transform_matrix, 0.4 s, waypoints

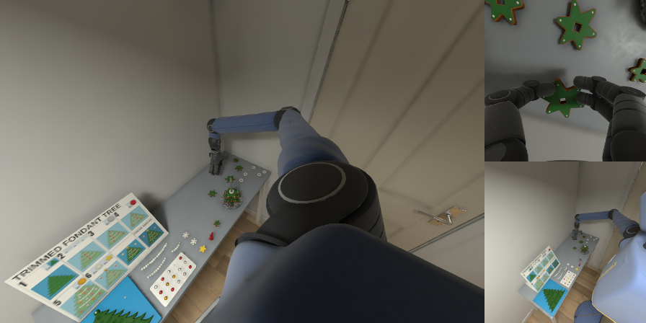R 713 -648 52, 2 1 -100, -32 95 0, 31, tips 0 -28 158, 15 22 158, -15 30 161. Base. Head -55 43. Camera 104 -79 899, 42 -60 -68, -82 -57 0
matrix: -0.948 -0.316 0.024 0.713 -0.316 0.949 0.009 -0.648 -0.025 0.001 -1.000 0.052; gripper: 0.031; thumb: 0.000 -0.028 0.158; index: 0.015 0.022 0.158; middle: -0.015 0.030 0.161
base: 0.000 0.000 0.000
head: -0.966 0.743

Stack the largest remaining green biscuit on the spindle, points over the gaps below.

matrix: -0.978 0.205 0.031 0.660 0.205 0.979 0.001 -0.665 -0.030 0.007 -1.000 0.062; gripper: 0.017; thumb: 0.000 -0.021 0.156; index: 0.015 0.023 0.159; middle: -0.015 0.019 0.157
